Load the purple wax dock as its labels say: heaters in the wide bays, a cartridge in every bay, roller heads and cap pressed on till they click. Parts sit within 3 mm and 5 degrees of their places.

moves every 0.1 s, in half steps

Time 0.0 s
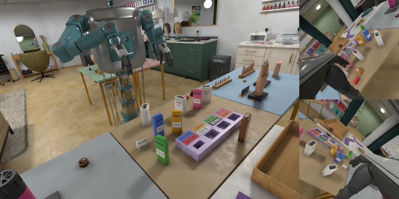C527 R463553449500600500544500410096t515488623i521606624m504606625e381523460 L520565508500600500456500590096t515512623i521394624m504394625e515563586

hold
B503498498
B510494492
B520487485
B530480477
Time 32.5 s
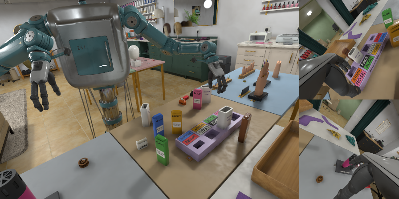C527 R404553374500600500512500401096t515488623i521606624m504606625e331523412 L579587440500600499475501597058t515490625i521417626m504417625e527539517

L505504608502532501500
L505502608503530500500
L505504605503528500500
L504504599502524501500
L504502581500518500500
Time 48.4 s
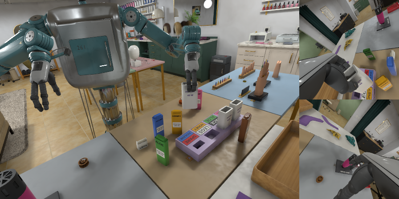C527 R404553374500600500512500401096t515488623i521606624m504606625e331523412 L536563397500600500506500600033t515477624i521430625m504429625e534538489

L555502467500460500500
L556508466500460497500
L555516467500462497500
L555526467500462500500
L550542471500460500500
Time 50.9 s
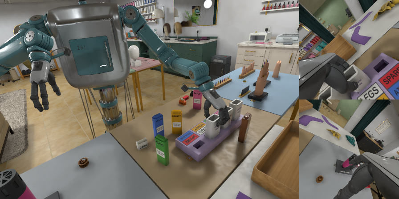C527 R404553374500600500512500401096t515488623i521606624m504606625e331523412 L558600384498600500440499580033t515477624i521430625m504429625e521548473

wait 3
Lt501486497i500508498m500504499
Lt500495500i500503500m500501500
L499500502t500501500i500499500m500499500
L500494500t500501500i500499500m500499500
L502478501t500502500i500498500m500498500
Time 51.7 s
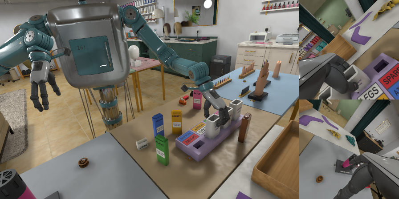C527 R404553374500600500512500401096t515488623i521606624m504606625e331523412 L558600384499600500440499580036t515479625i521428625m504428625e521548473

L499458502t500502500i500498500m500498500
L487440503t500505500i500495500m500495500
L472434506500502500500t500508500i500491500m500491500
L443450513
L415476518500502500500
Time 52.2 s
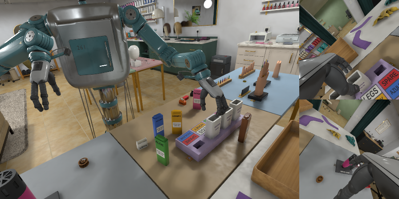C527 R404553374500600500512500401096t515488623i521606624m504606625e331523412 L552587386499600499441500581052t515487625i521420625m504419625e523547476

L400492521500504500500
L399496523
L400498521503504500500
L400498521503504500500
L400498521500504500500
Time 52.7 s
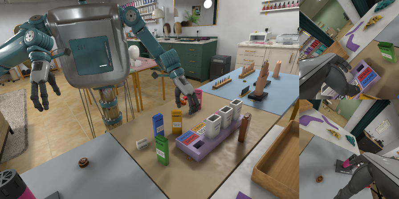C527 R404553374500600500512500401096t515488623i521606624m504606625e331523412 L526585391500600500443500582055t515488625i521418625m504418625e515554483

L401498523500504500500
L403498521500504500500
L408498521502504501500
L425498516
L446498513
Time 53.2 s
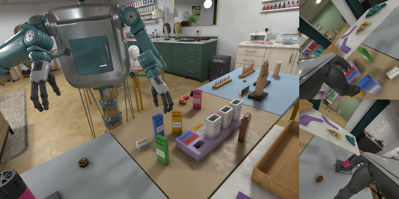C527 R404553374500600500512500401096t515488623i521606624m504606625e331523412 L502584397500600500446500584055t515488625i521418625m504418625e505560485

L472500506500502500500
L490500502
hold
hold
L501520498t500496500i500503500m500503500
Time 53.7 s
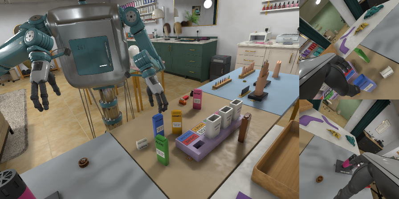C527 R404553374500600500512500401096t515488623i521606624m504606625e331523412 L499584398500600500446500584055t515488625i521418625m504418625e504560485

L500540497500498500500t500494500i500505500m500508500
L498554499t500494500i500505500m500505500
L501556498t500495500i500505500m500505500
L500552500t500496500i500505500m500504500
L500542500t500500499i500501500m500501500
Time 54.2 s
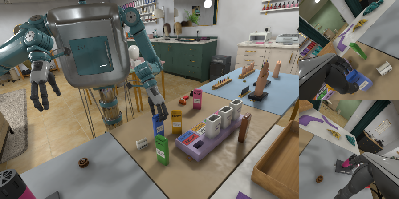C527 R404553374500600500512500401096t515488623i521606624m504606625e331523412 L499598397500600500446500584039t515481625i521426625m504426625e501561488

L500524500t500495499i500503499m500502499
L500510500t500498500i500502500m500502500
Lt500496500i500503500
Lt501490498i500507499m500504499
Lt500498500i500501500m500501500
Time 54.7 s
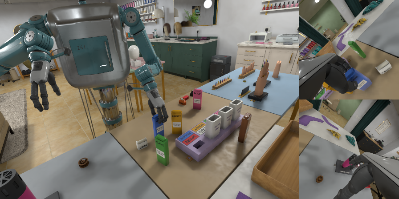C527 R404553374500600500512500401096t515488623i521606624m504606625e331523412 L499600397500600500446500584028t516473623i521432625m504430625e501562489

Lt500498500i500503500m500504500
Lt499500501i500502501
Lt500498501m500504501
Lt500497500i500504500m500504500
Lt500496500i500505500m500505500
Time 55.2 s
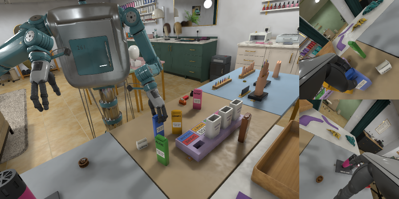C527 R404553374500600500512500401096t515488623i521606624m504606625e331523412 L499600397500600500446500584022t515472624i521435625m504435625e501562489

Lt500496500i500505500m500506500
Lt499500500i500501500m500501500
Lt500493498i500503499m500501499
Lt501486496i499507497m500503498
Lt502482495i499510497m501505498
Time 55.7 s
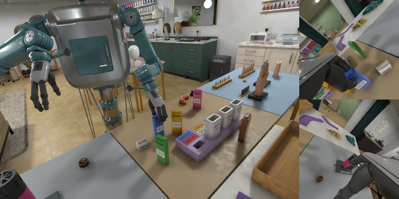C527 R404553374500600500512500401096t515488623i521606624m504606625e331523412 L499600397500600500446500584019t515471624i521437625m504436625e501562489

L500488500t502484495i499510497
L500470500t502484495i500511497m500506498e512496492
L511450493500498500500
L526434480
L548434467500498500500
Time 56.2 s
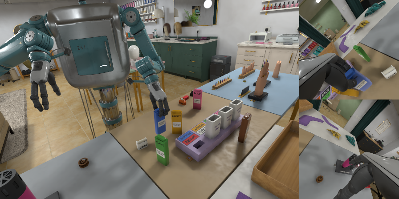C527 R404553374500600500512500401096t515488623i521606624m504606625e331523412 L502589395500600500445500583019t515470624i522437625m504436625e504561486

L568450455500496500500
L579472448
L584486445500496500500
L585494443500496500500
L587496442498496499500
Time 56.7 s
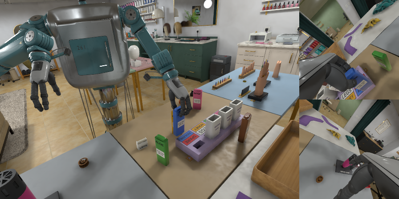C527 R404553374500600500512500401096t515488623i521606624m504606625e331523412 L523583381499600500442499582019t515470624i522437625m504436625e511555473

L582500443498496499500
L579504448
L563510458500498500500
L540520473
L519520487
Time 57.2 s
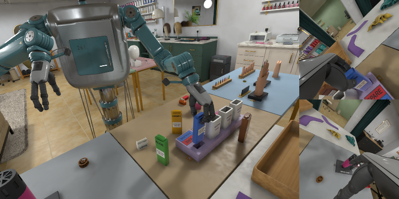C527 R404553374500600500512500401096t515488623i521606624m504606625e331523412 L539587370499600501441499580019t515470624i522437625m504436625e515548461

L507512495
hold
L500500500498500499500
hold
hold
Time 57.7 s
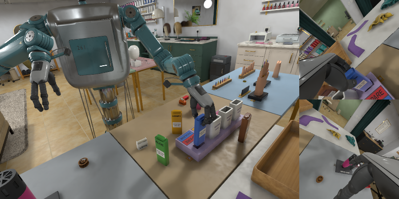C527 R404553374500600500512500401096t515488623i521606624m504606625e331523412 L539587370500600500441500580019t515470624i522437625m504436625e514548461

L497502500498500499500
L494508501497500497500
L496512502
L499516502
L500520500
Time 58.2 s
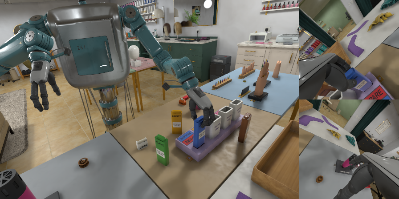C527 R404553374500600500512500401096t515488623i521606624m504606625e331523412 L539590370501600499441502580019t515470624i522437625m504436625e514549462

L500524500
L500530500
L500536500
L499532502
L499520502
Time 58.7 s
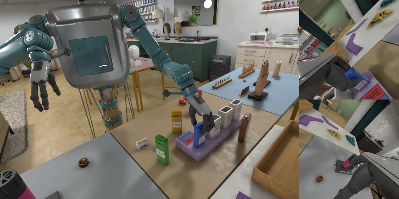C527 R404553374500600500512500401096t515488623i521606624m504606625e331523412 L539597370501600498441502580018t515470624i522437625m504436625e512550462

L500510500
L500508500
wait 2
Lt500492498i499506498m500503499
L499506502t500499500i500500501m500500501
L499504502t500501500i500499500m500499500
L499496502t500501500i500498500m500498500
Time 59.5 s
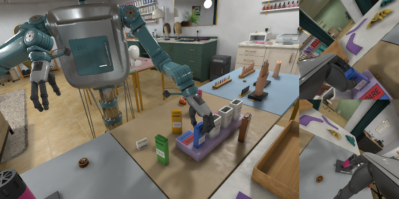C527 R404553374500600500512500401096t515488623i521606624m504606625e331523412 L539597370501600498441502580022t515472624i521435626m504435626e512551462

L499476502500504500500t500502500i500498499m500498499
L499452502500508500500t500502500i500497500m500497500
L494434513500520500500t500508500i500492500m500492500
L488428527500532500500t500509500i500490500m500490500
L479440542502538501500t500508500
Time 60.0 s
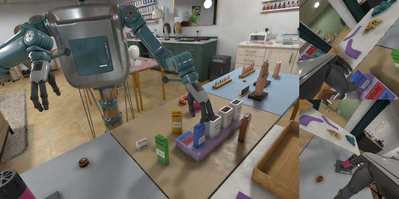C527 R404553374500600500512500401096t515488623i521606624m504606625e331523412 L537583374501600498455502589039t515480624i521426626m503426625e517549466

L473458552502540501500i500496500e543486558
L469476560502540501500i500499500m501499500
L469488563502540501500
L467496563502540501500
L467502563502540501500
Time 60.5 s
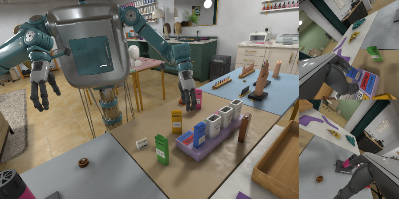C527 R404553374500600500512500401096t515488623i521606624m504606625e331523412 L529579389501600499489501599044t515482624i521423626m504423625e526546483

L466506567502540501500
L464512569502538501500
L473524555502528501500
L481532536502520501500
L492522516
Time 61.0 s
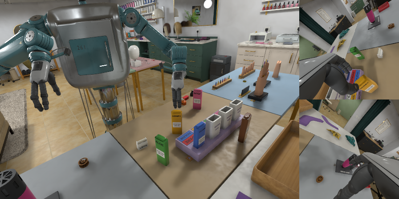C527 R404553374500600500512500401096t515488623i521606624m504606625e331523412 L522584403500600500516500599044t515482624i521423626m504423625e530542497

L498510506
hold
L500500500
hold
L500510500t500499500i500502500m500502500
L498528499t500495500i500504500
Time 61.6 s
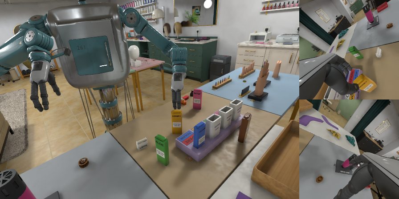C527 R404553374500600500512500401096t515488623i521606624m504606625e331523412 L522586403500600500516500599043t515482624i521424626m504424625e529543498

L498546499t500498500i500503500m500502500
L500554497t500497500i500503500
L500554500t501491499i499506499m500504499
L500548500t500499500i500502500m500501500
L500534500t500494499i500505499m500503499
